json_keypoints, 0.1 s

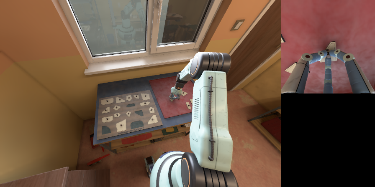R 492 -226 25, 1 0 -100, 74 68 1, 10, tips 0 -12 147, 11 6 147, -12 7 147. Base. Head -13 52. Camera 45 194 754, 61 -14 -78, -22 -98 0
{"arm": {"points": [490.8, -225.9, 145.2, 481.2, -236.2, 25.1, 503.2, -216.1, 25.3], "thumb": [0.0, -11.6, 146.8], "index": [11.0, 6.4, 147.4], "middle": [-12.3, 7.4, 146.7]}, "base": [0.0, 0.0, 0.000], "head": [-0.222, 0.900]}

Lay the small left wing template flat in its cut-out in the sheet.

{"arm": {"points": [490.7, -226.1, 145.1, 484.8, -233.1, 25.0, 499.5, -219.6, 25.2], "thumb": [0.0, -7.3, 144.0], "index": [2.9, 1.4, 142.7], "middle": [-5.2, 3.4, 142.9]}, "base": [-0.1, 0.1, 0.000], "head": [-0.222, 0.898]}
